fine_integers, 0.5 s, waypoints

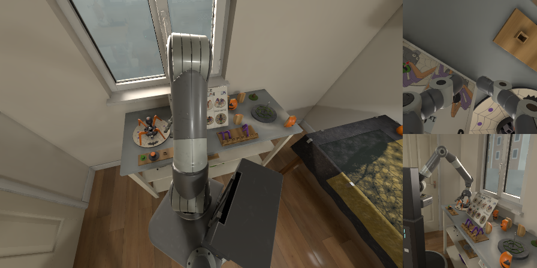R 348 -388 134, 0 10 -99, 29 95 10, 17, tips 0 -21 176, 30 124 157, 0 19 178, -30 124 157. Base. Head -63 53. Camera -26 91 829, 27 -54 -80, -89 -45 0
34787,-38842,13444,-4651,-30850,-1586,1650,0,-2116,17574,3034,12418,15713,0,1865,17792,-3034,12436,15701,0,0,0,-11021,9236

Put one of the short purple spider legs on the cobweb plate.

16795,-47529,12238,-8692,-29717,-1546,1697,0,-2136,17519,3034,12391,15705,0,1849,17801,-3034,12426,15728,-27,-2,4,-11008,9236
